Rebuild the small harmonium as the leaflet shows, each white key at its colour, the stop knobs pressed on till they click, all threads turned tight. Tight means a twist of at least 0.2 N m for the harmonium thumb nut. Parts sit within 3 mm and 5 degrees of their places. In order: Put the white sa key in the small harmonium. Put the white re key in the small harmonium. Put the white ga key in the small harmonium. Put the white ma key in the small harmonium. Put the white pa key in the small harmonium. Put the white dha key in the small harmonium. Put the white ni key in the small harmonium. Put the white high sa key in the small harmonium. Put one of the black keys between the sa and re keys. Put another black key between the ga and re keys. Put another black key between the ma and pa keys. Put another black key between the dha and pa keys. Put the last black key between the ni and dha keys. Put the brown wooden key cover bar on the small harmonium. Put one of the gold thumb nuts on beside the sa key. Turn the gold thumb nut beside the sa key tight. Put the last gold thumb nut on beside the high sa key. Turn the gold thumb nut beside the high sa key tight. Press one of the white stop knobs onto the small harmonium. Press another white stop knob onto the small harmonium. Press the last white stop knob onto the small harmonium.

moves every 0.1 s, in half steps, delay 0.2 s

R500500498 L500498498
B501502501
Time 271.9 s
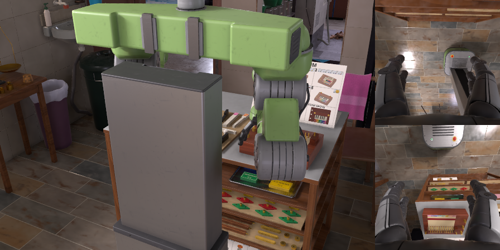C526 R557672558500600500413500549126t518426647i518574647m482574647r482426647e550637487 L467672612500600500587500451126t518574647i518426647m482426647r482574647e463635540

R500498498 B505506505
B511512510
B517519514
B521526519
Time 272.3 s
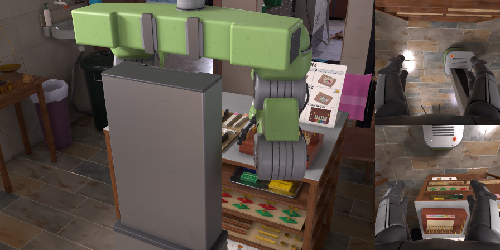C526 R556671560500600500412500548126t518426647i518574647m482574647r482426647e549637488 L466671613500600500588500452126t518574647i518426647m482426647r482574647e462634541

B526532524
B530537528
B534542531
B537546534
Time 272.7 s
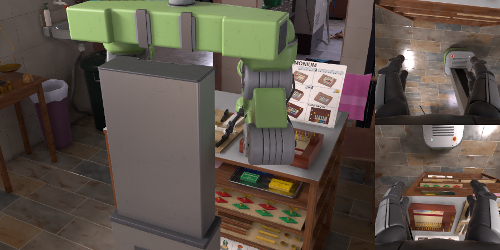C526 R547671575500600500410500543126t518426647i518574647m482574647r482426647e544637504 L455671624500600500590500457126t518574647i518426647m482426647r482574647e454635552

B540549536
B542552539
B544554540
B545556541
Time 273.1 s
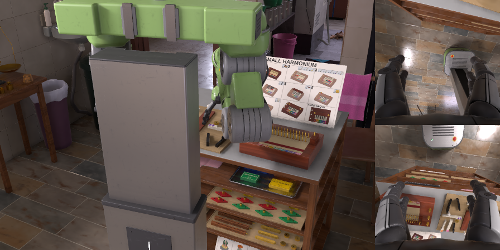C526 R525671606500600500405500533126t518426647i518574647m482574647r482426647e532636531 L428671644500600500594500467126t518574647i518426647m482426647r482574647e438635570

L498500498 B545557542
B544556542
B543555541
B542553539
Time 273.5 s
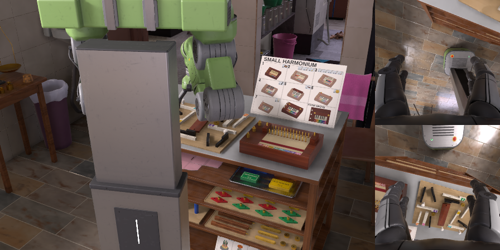C526 R497672638500600500402500521126t518426647i518574647m482574647r482426647e513636563 L396672663500600500598500479126t518574647i518426647m482426647r482574647e415635590

B541550537
B538546534
B535543532
B531538529
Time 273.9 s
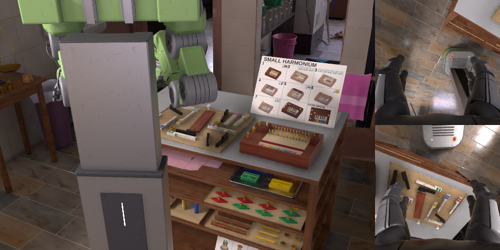C526 R468671663500600500400500509126t518426647i518574647m482574647r482426647e492636591 L364672677500600500600500491126t518574647i518426647m482426647r482574647e392635606

B527533525
B522527520
B517521515
B512514511
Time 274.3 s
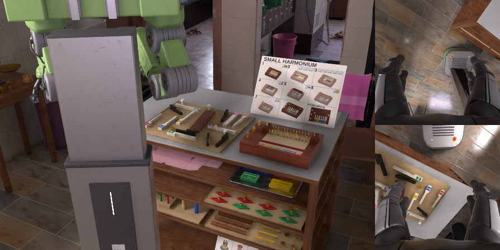C526 R445672679500600500400500501126t518426647i518574647m482574647r482426647e475636610 L341672684500600500600500499126t518574647i518426647m482426647r482574647e373634617

B507508506
hold
hold
hold
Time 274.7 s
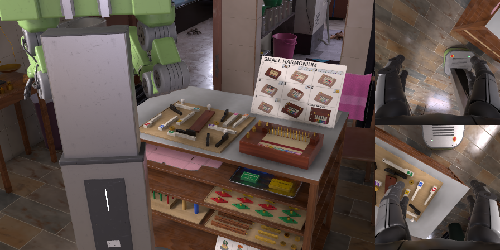C526 R437672684500600500400500498126t518426647i518574647m482574647r482426647e467636617 L333672686500600500600500502126t518574647i518426647m482426647r482574647e366634620

hold
hold
hold
hold
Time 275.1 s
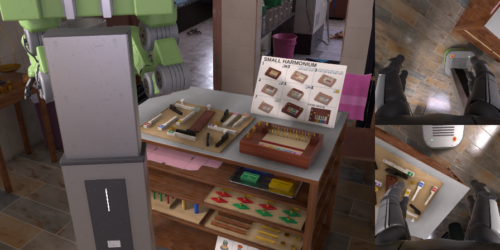C526 R438671683500600500400500499126t518426647i518574647m482574647r482426647e467636618 L333671685500600500600500501126t518574647i518426647m482426647r482574647e365635621

hold
hold
E499500
E485502
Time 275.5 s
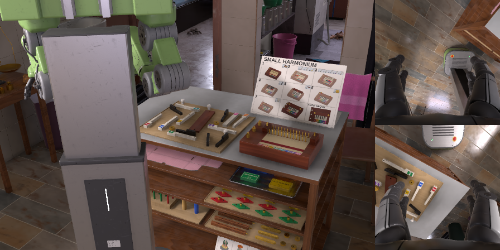C526 R438672684500600500400500499126t518426647i518574647m482574647r482426647e467636618 L333672686500600500600500501126t518574647i518426647m482426647r482574647e365635621

E458505
E423508
E392512
E373514
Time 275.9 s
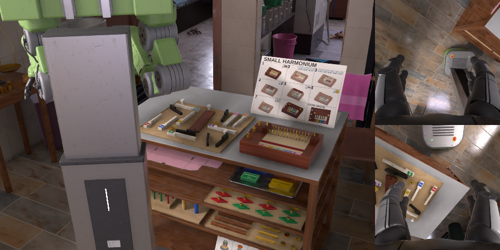C526 R438672683500600500400500499126t518426647i518574647m482574647r482426647e467636618 L333672686500600500600500501126t518574647i518426647m482426647r482574647e365635621

E369514
E381513
E407510
E443507
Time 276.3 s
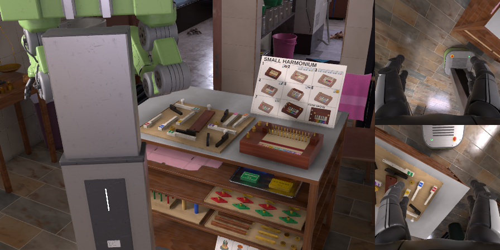C526 R438671683500600500400500499126t518426647i518574647m482574647r482426647e467636618 L333672686500600500600500501126t518574647i518426647m482426647r482574647e365635621

hold
hold
hold
hold
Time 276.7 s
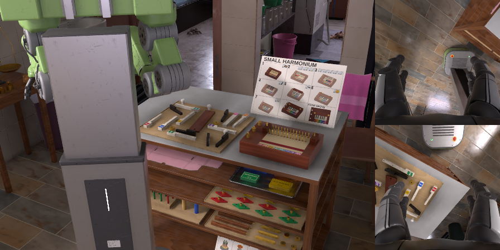C526 R438672683500600500400500499126t518426647i518574647m482574647r482426647e467636618 L333672686500600500600500501126t518574647i518426647m482426647r482574647e365635621

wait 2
R504516509500508500500t500503500i500498500m500498500r500502500
R508534526500518500500t500508500i500492500m500492500r500508500
R515550555500536500500t500512500i500488500m500488500r500512500e490532540
R520558581500552500500t500511500i500489500m500489500r500511500e488526554 Le500500500
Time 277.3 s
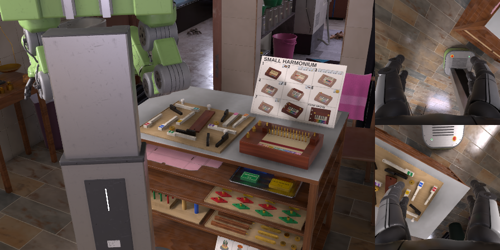C526 R438673684500600500400500501126t518427647i518573647m482573647r482427647e467638618 L333672686500600500600500501126t518574647i518426647m482426647r482574647e365635621

R522566591503558501500t500508500i500489500m500489500r500511500e489530563 Le500496500
R520572588503556501500t500506500i500489500m500489500r500511500e490538562 Le500494500
R515574562503542501500t500504500i500489500m500489500r500511500e496540541
R510574534504526499500t500505500i500489500m500489500r500511500
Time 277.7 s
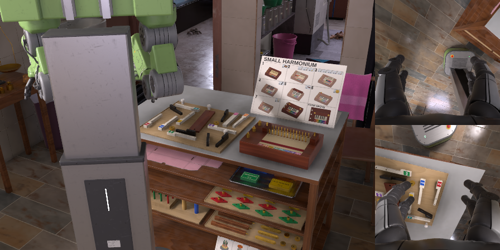C526 R441683697500600498404501528106t518439647i518561647m482561647r482439647e464644630 L333672686500600500600500501126t518574647i518426647m482426647r482574647e365634621

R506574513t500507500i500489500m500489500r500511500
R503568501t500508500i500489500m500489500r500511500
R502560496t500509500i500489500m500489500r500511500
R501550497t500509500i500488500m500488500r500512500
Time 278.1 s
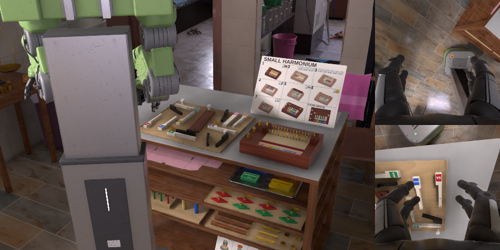C526 R444700709501600499415501553086t518446647i518548647m482548647r482452647e463651636 L333672686500600500600500501126t518574647i518426647m482426647r482574647e365635621

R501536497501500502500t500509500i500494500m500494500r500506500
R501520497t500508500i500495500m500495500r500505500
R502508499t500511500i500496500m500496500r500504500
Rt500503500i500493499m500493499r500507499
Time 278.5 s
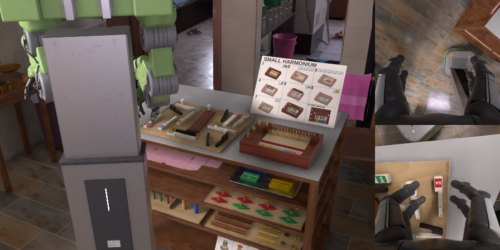C526 R444712709500600499415501553060t518458647i518534647m482534647r482466647e464655635 L333672686500600500600500501126t518574647i518426647m482426647r482574647e365635621

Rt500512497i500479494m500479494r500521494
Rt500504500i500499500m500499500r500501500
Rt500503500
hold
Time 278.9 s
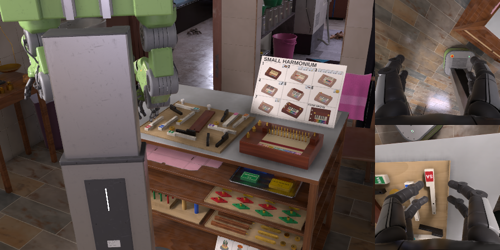C526 R444714709500600500415500553043t518467647i518526646m482526646r482474646e464656635 L333672686500600500600500501126t518574647i518426647m482426647r482574647e365635621

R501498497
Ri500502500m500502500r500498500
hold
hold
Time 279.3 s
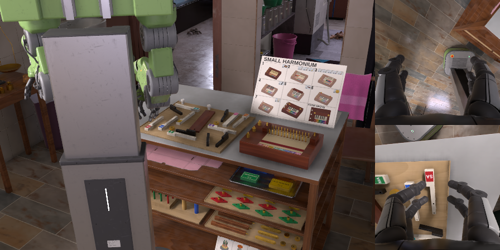C526 R444714709500600500415500553043t518470647i518529647m482529647r482471647e464656635 L333672686500600500600500501126t518574647i518426647m482426647r482574647e365635621

R506500484t500495500i500505500m500505500r500495500
R509500470r500495500
R508500466
R509500470500498500500
R507500481
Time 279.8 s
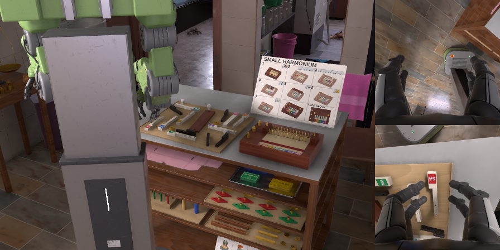C526 R445714706500600500415500553050t518467647i518533647m482533647r482467647e465657632 L333672686500600500600500501126t518574647i518426647m482426647r482574647e365635621

Ri500501500m500501500
hold
hold
R499514498t500506500i500494500m500494500r500506500
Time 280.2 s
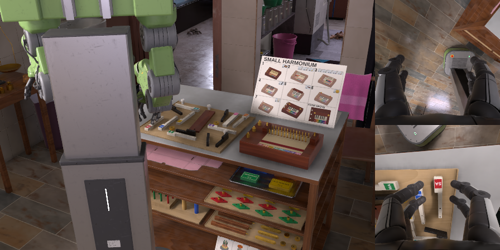C526 R446714702500600500415500552053t518465647i518534647m482534647r482466647e466657628 L333672686500600500600500501126t518574647i518426647m482426647r482574647e365635621

R501528497t500511500i500488500m500488500r500511500
R501538497t500512500i500488500m500488500r500512500
R501540497t500512500i500487500m500487500r500512500
R501530497t500504499i500494498m500494498r500506498
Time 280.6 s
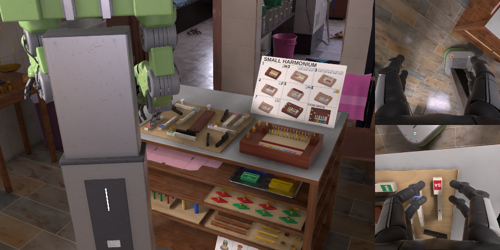C526 R446717702500600500415500552044t518470647i518530647m482530647r482470647e466658628 L333672686500600500600500501126t518574647i518426647m482426647r482574647e365635621

R502518499t500513495i500481493m500481493r500519493
R502506499t500503500i500497500m500497500r500503500
Rt500508498i500490497m500490497r500510497
Rt500515494i500479491m500478491r500522491
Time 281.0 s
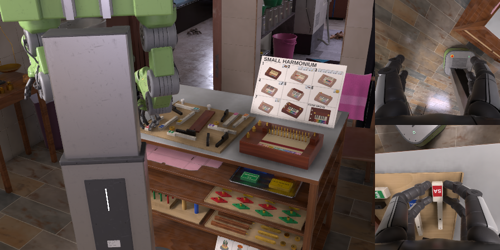C526 R446723702500600500415500552020t518482645i518517645m482517645r482482645e466660628 L333672686500600500600500501126t518574647i518426647m482426647r482574647e365635621

Rt500520491i500472486m500472486r500528486
Rt500516493i500476489m500476489r500524489
Rt500514494i500479491m500479491r500521491
Rt500513495i500481492m500481492r500519492
Rt500512496i500482493m500482493r500518493
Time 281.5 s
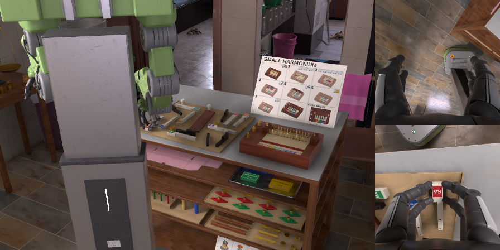C526 R446723702500600500415500552017t518483646i518516645m482516645r482484645e466660628 L333672686500600500600500501126t518574647i518426647m482426647r482574647e365635621

Rt500511495i500483493m500483493r500517493
Rt500511496i500484494r500516494
hold
R501490497
R502478496
R511468495
R526466488
R553466475
R579470460
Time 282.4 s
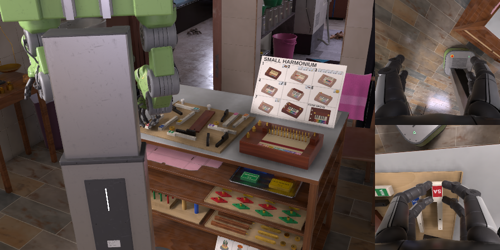C526 R446720702500600500415500552017t518483646i518516645m482516645r482483645e466659627 L333672686500600500600500501126t518574647i518426647m482426647r482574647e365635621

R598474449
R609476444
R614476444
R614476444
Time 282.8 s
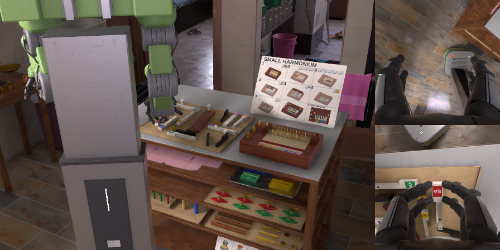C526 R459714696500600500415499552017t518483646i518516645m482516645r482483645e470658618 L333672686500600500600500501126t518574647i518426647m482426647r482574647e365635621

R612478445
R612480445
R614480444
R614480444
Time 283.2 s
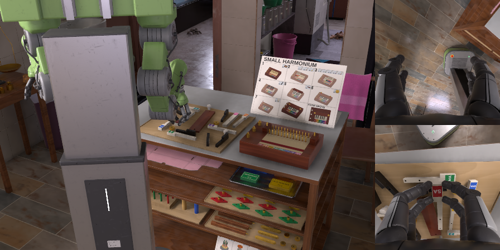C526 R485708682499600501415499552017t518483646i518516645m482516645r482483645e471656607 L333672686500600500600500501126t518574647i518426647m482426647r482574647e365635621

R614480444
R614480444e504496514
R614480444e514500522
R614482444
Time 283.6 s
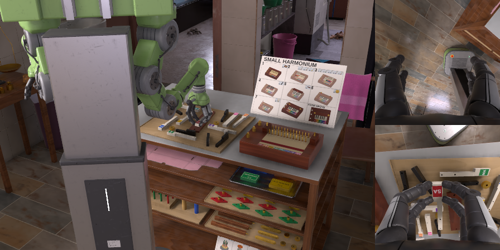C526 R509704670499600501415499552017t518483646i518516645m482516645r482483645e469653606 L333672686500600500600500501126t518574647i518426647m482426647r482574647e365635621

R616482443
R613482442
R613484442
R614486444
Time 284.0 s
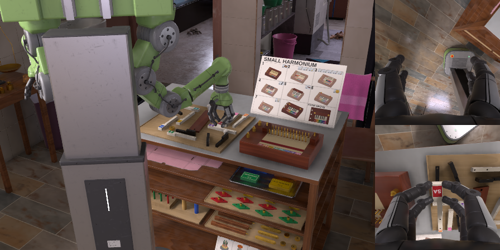C526 R533700659499600500415499552017t518483646i518516645m482516645r482483645e474652611 L333672686500600500600500501126t518574647i518426647m482426647r482574647e365635621

R614488444
R609490444
R595494452
R576498462
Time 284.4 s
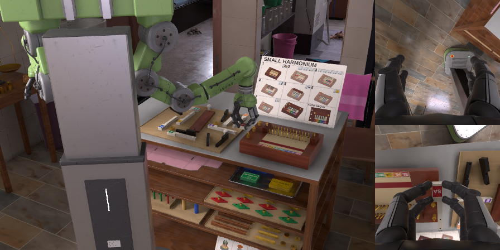C526 R553698648499600500415499552017t518483646i518516645m482516645r482483645e488649616 L333672686500600500600500501126t518574647i518426647m482426647r482574647e365635621

R550504474
R528510484501502497500
R510518493
R501522497
